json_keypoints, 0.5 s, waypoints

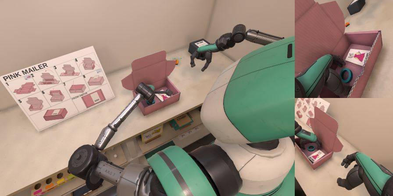R 508 -216 163, -10 25 -96, 94 34 -1, 40, tips 15 19 125, 23 74 126, 6 74 125, -10 40 66, -22 39 60. L 534 51 17, 2 0 -100, -86 50 -1, 71, tips 15 -1 124, 24 -86 125, 6 -87 125, -10 -40 66, -21 -39 60. Base. Camera 61 274 678, 58 -25 -77, -45 -89 -5
{"right": {"points": [519.3, -245.7, 278.6, 479.4, -226.7, 163.0, 536.1, -205.9, 162.7], "thumb": [14.9, 19.0, 124.6], "index": [23.4, 74.5, 125.5], "middle": [6.1, 74.5, 125.1], "ring": [-9.9, 40.0, 65.8], "little": [-21.7, 38.6, 59.7]}, "left": {"points": [532.4, 50.9, 137.0, 495.3, 73.8, 16.3, 573.6, 28.1, 17.6], "thumb": [15.1, -0.8, 124.1], "index": [23.5, -86.0, 125.0], "middle": [6.2, -87.0, 125.2], "ring": [-9.6, -40.5, 65.6], "little": [-21.1, -38.6, 59.6]}, "base": [0.0, 0.0, 0.000]}

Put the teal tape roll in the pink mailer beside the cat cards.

{"right": {"points": [541.0, -242.1, 269.4, 499.9, -234.6, 151.0, 567.8, -206.3, 152.2], "thumb": [14.9, 12.0, 124.6], "index": [23.4, 81.5, 125.5], "middle": [6.1, 81.5, 125.1], "ring": [-10.0, 40.0, 65.9], "little": [-21.5, 38.6, 59.8]}, "left": {"points": [532.4, 50.6, 162.1, 499.3, 71.0, 41.6, 569.1, 30.7, 42.6], "thumb": [15.1, -10.2, 124.5], "index": [23.6, -81.9, 125.2], "middle": [6.2, -82.4, 125.3], "ring": [-9.5, -40.5, 65.9], "little": [-20.7, -38.8, 59.3]}, "base": [0.1, 0.0, 0.000]}
